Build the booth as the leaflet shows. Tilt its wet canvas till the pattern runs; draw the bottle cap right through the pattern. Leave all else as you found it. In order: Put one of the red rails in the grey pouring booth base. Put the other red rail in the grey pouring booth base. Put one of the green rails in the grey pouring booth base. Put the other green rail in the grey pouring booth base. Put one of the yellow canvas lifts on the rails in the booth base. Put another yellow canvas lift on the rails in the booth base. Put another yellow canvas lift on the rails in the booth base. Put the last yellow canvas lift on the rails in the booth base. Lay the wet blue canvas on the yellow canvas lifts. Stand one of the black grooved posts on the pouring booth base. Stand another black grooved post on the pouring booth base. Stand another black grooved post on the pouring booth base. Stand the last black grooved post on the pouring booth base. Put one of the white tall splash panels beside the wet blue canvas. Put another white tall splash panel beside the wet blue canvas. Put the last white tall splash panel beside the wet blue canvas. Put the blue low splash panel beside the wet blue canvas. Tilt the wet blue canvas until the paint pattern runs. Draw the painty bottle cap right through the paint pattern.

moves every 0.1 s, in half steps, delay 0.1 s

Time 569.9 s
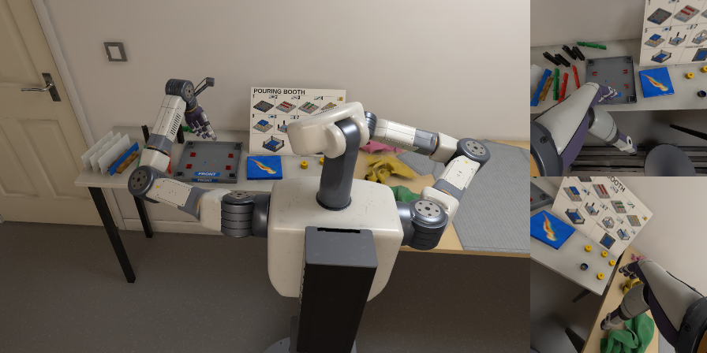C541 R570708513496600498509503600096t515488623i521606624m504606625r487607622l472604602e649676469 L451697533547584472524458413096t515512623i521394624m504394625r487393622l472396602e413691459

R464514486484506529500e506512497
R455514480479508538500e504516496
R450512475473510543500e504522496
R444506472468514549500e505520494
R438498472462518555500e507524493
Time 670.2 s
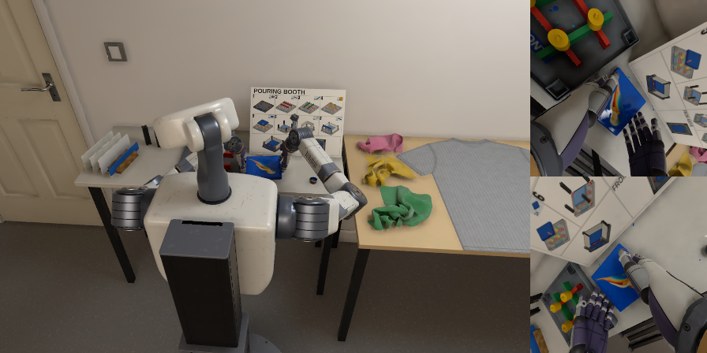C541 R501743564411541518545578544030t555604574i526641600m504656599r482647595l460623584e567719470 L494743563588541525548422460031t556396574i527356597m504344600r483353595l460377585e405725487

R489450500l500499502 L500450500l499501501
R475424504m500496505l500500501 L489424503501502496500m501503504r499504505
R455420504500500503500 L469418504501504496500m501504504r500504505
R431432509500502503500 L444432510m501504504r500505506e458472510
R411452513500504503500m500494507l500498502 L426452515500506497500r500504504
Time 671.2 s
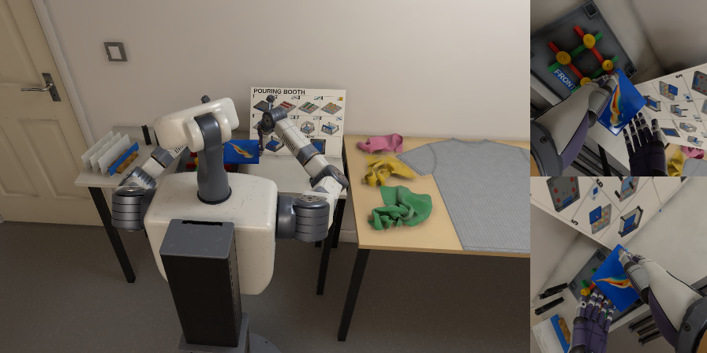C541 R475724569412541522547578541030t555604574i526642600m504655600r482646595l460622586e551710483 L468724568589541521546422459030t556396574i527356597m504346601r482355597l460377585e389717488

R394490513502504504500r501495506 L411488516501506496500
R394490513i500501499r501495506 L411488516501506496500m501506507r500505505
R394490513499502504500e416470517 L413490517500506494500e457482484
R406496510500502506500i501502497m500493507e431466515 L424498514500506494500r500505505
R428510507502502504500i500501498r501495506e456472509 L448512509501506496500
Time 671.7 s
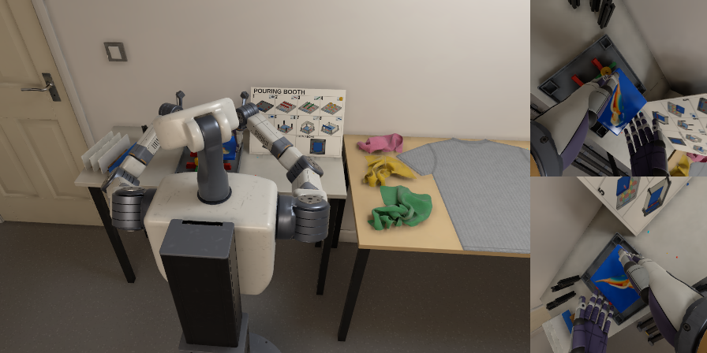C541 R450722573413542525548578540029t555604574i526642599m504654601r482645597l460623585e530705489 L443722573589542518545422457030t556396574i527356597m505346601r483355597l461377585e376713484

R456518503e476484505 L475518504
R477510501500500506500i500500499r501496505 L496510502m500506507
Ri500501499r501496504 L507500501
Ri500501499r501495505
Rr501496504
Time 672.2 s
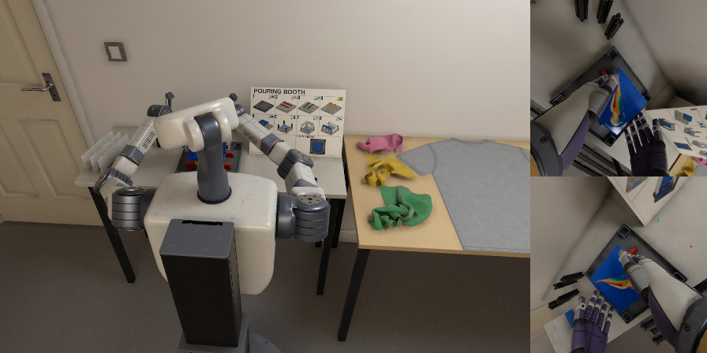C541 R442724575413542527549578538028t555604574i526640602m505653602r482645598l460623585e524700490 L434724575589542517545422456030t556396574i527356597m505346602r483355597l461377585e372713482

Ri500502498
Ri501503497r501495504 Lr499505506
R490500502497498506500m499494507 L510502501496502496500
R490506505492498506500i500501498e486490503 L509506505490502496500
R490510505490498507500r501494506e492486503 L510510507491502495500r500505505
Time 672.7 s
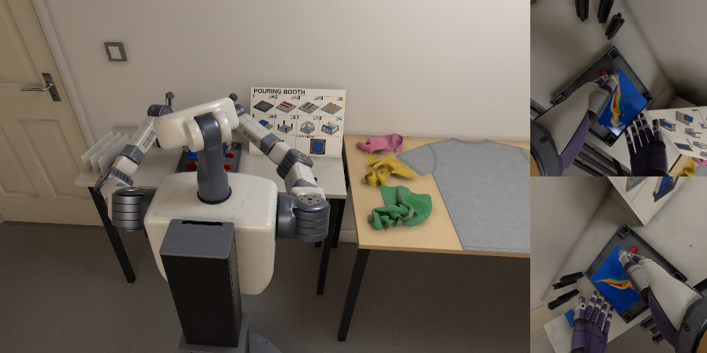C541 R442725575413542526549579537029t555604574i527642599m504653602r483644597l460623585e524700490 L434725575589543516545421458030t556396574i527356597m504346602r482355598l461377585e373712483

R490514502i500500499m499494506r500495506e497492503 L510514504494502495500r500504505
R490514499i500500499m499495505e499500501 L511516500
R490510499m499495505 L510514498r500504504
R500504497i500501499m500494506r501496505e510500501 L501508499r501508508
R510502495i501504495e523500502 L489502500r501509508
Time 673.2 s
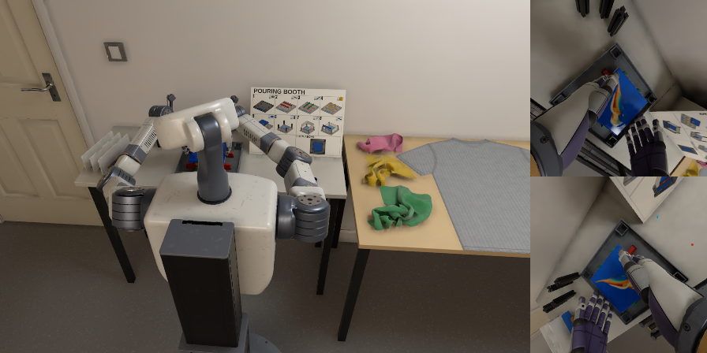C541 R442729576413542525549580534027t555604574i526639603m504653602r482645597l460623585e523698491 L434729576589543514545420461030t556396574i527356597m504347602r482356599l461377585e374712484

R520498497e531500502 L480498501r500503502
R524500498r501497503 L476498499m500501500r500499498
R520498499i500503496r500499500 L480498501m500496495r500496494
R510500498499500501500m500503497r500503496 Lm500495494r500494492
Rm500505495r499504496 Lr500493492
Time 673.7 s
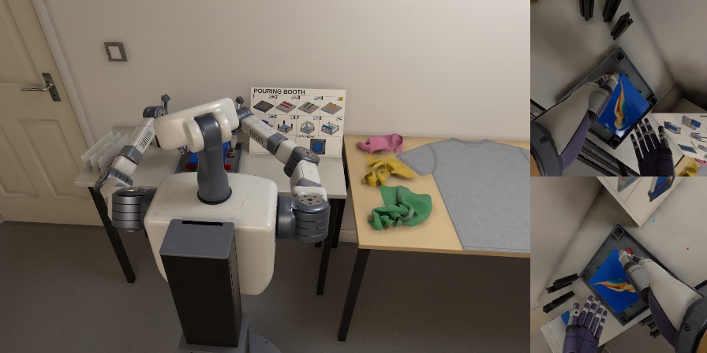C541 R446728575412540524547581535025t555604574i526640601m504648608r483641602l460623585e530698491 L429728576590541513543419460028t556396574i527356597m505350605r483362605l461377585e372712483

Rm500505495r499504497 Lm500498498
R501500501m500503497
R503486500 L500492500
R510454498501498499500 L500474500r499497496
R528434491501496496500 L500456500
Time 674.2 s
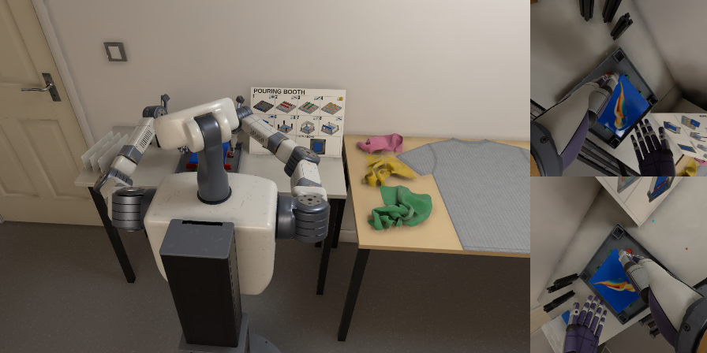C541 R447727575412540524547582534028t555604574i526640601m504653602r482645598l460623585e530698491 L429728576590541513543419460030t556396574i527356597m505347602r483358601l461377585e372712483

R563446477503490491500 L500452500
R592468466505484489500 L501460499
R608482461504482487500e603498481 L503478500r500497496
R605486461504482487500e598492477
R605486461504482487500
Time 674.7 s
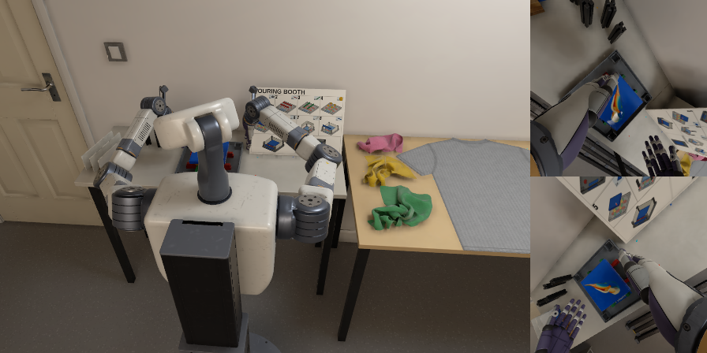C541 R467716567414548516550576542028t555604574i526640601m504653602r482645598l460623585e547694489 L429719576590541513543419460030t556396574i527356597m505347602r483358601l461377585e372708485

R602486461504480487500
R605486461504480487500
R606486460504482487500
R605486461504482487500
R605484461505482486500e572482455
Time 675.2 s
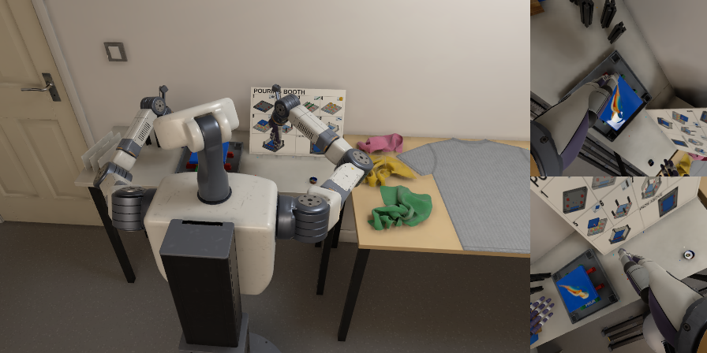C541 R494713556418557505550568553028t555604574i526640601m504653602r482645598l460623585e570693480 L429719576590541513543419460030t556396574i527356597m505347602r483358601l461377585e372708485

R602484461504482484500e569478452
R603484460502482486500
R602486461504482487500
R603486463504482487500
R605486461504482487500
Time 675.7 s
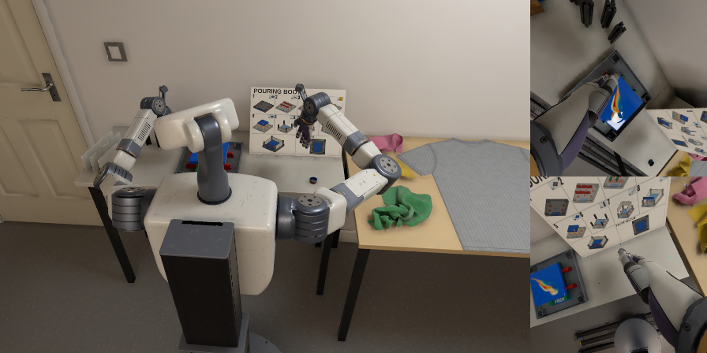C541 R521709545426567495549559564028t555604574i526640601m504653602r482645598l460623585e587689467 L429719576590541513543419460030t556396574i527356597m505347602r483358601l461377585e373708485

R602486461504482487500
R603486460505482486500
R602486461505482486500e542478441
R602486461504482487500
R602484461504484487500
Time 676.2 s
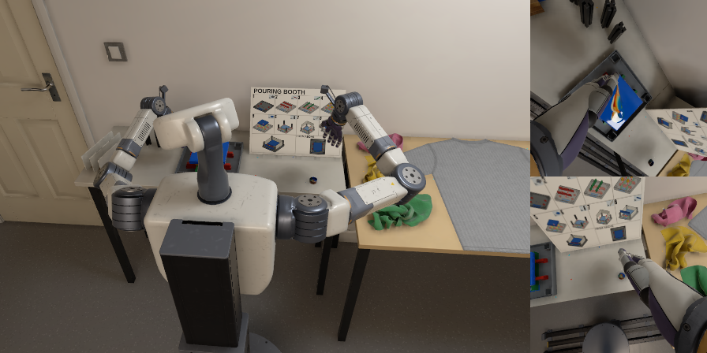C541 R549706534436576487545551574028t555604574i526640601m504653602r482645598l460623585e600685452 L429719576590541513543419460030t556396574i527356597m505347602r483358601l461377585e373708485

R603486460504484487500
R599486461504482487500
R595488463504484487500
R575490472502488489500
R542494484501492493500
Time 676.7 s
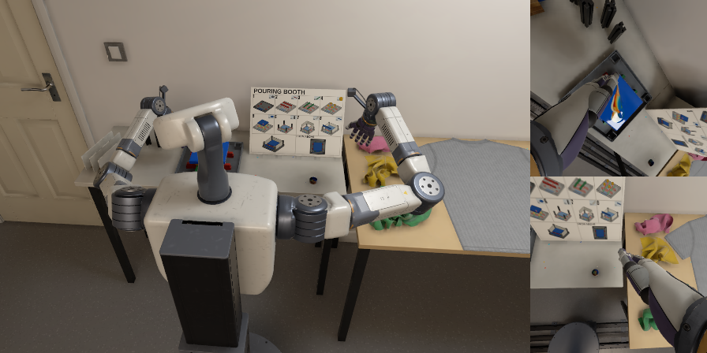C541 R575703524448583481539543581028t555604574i526640601m504653602r482645598l460623585e607682438 L429719576590541513543419460030t556396574i527356597m505347602r483358601l461377585e373708485

hold
hold
hold
Lr499495494l499498498
Lt507505503i499503504m500501502r500497496
